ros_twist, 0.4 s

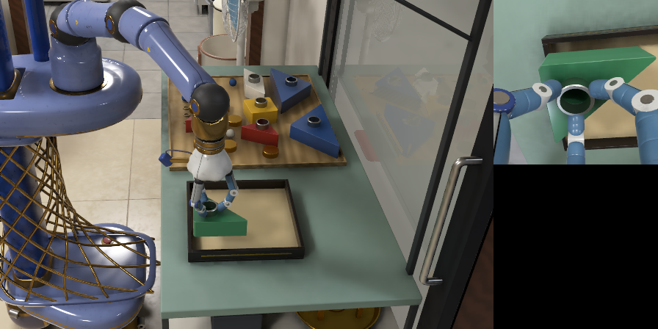R 389 -549 965, 0 -1 -100, 59 81 0, 31, tips 0 -24 146, 20 12 146, -20 12 146. Base. Camera 315 -1566 1796, 12 81 -58, 99 -11 5

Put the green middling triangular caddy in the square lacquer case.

twist: {linear: {x: -0.002, y: 0.000, z: -0.073}, angular: {x: 0.00, y: 0.00, z: 0.01}}
gripper: {position: 0.016}
thumb: {thumb_x: 0.000, thumb_y: 0.000, thumb_z: 0.000}
index: {index_x: 0.000, index_y: 0.000, index_z: 0.000}
middle: {middle_x: 0.000, middle_y: 0.000, middle_z: 0.000}
cmd_vel: {linear: {x: 0.000, y: 0.000}, angular: {z: 0.000}}
